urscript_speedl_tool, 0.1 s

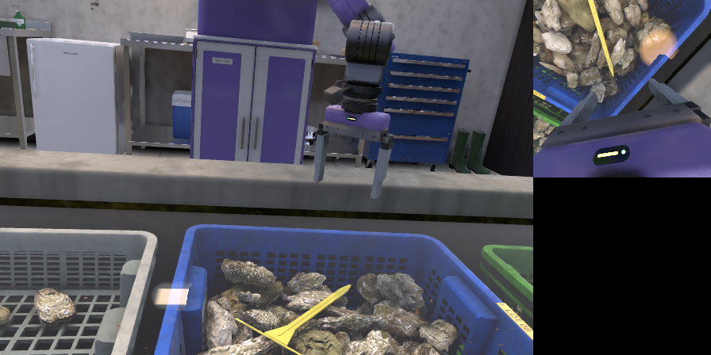R 178 245 743, 0 100 0, -82 0 57, 110. Camera 949, 3 32 95, 100 -9 0

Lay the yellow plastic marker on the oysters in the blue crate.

halt
